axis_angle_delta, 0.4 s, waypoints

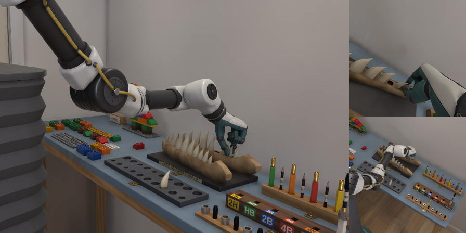R 637 -297 872, 13 -5 -99, 94 -32 14, 0, tips 14 38 123, 16 57 126, 7 45 64, -10 43 56, -22 41 51. Base. Camera -357 -817 1195, 79 58 -20, 60 -80 4

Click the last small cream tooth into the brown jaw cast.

position: 0.2 -0.2 0.5; rotation: 0.36 0.89 0.27 1.6; thumb: 0.6 3.2 -1.7; index: 0.8 -3.6 -2.1; middle: 0.0 0.0 0.0; ring: 0.0 0.0 0.0; little: 0.0 0.0 0.0
base: 0.0 0.0 0.0
